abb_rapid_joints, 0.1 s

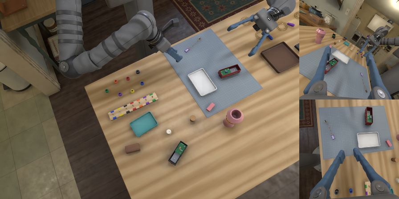R joints 49 27 -65 129 -154 101 -43, 371 48 110, 11 50 -86, 98 11 19, 30. L joints -8 58 1 97 -57 78 -93, 451 309 161, 31 -95 -7, -88 -31 36, 124. Camera 857 -193 858, -40 6 -91, 36 93 -9
T_ROB_R: MoveAbsJ [49.0,27.4,-64.6,129.4,-153.7,101.0,-43.2], vmax, fine, tool0;
T_ROB_R: g_MoveTo 30.4;
T_ROB_L: MoveAbsJ [-8.3,58.2,0.6,97.3,-57.1,78.1,-93.3], vmax, fine, tool0;
T_ROB_L: g_MoveTo 124.0;

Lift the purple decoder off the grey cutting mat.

T_ROB_R: MoveAbsJ [61.4,14.6,-78.3,123.9,-151.5,105.2,-35.4], vmax, fine, tool0;
T_ROB_L: MoveAbsJ [-8.4,58.2,0.8,97.4,-57.1,77.9,-93.2], vmax, fine, tool0;
